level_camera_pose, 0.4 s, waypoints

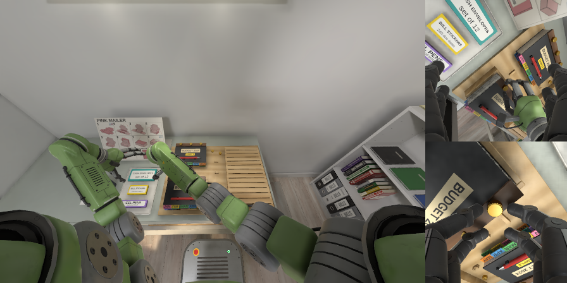R -205 738 359, 7 99 8, -74 0 67, 29, tips 18 -23 146, 18 22 147, -18 18 146, -18 -19 146. L -386 590 340, 21 93 31, 53 -37 76, 126, tips 18 74 147, 18 -74 147, -18 -74 147, -18 74 147. Base. Camera 856, 0 77 63, 100 0 0
R449685340507599508426500567029t500500500i500500500m500500500r500500500 L403648335521593531553463576126t500500500i500500500m500500500r500500500 B500500500

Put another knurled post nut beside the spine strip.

R449683340508599508426500567027t500502500i500499500m500503501r500497500
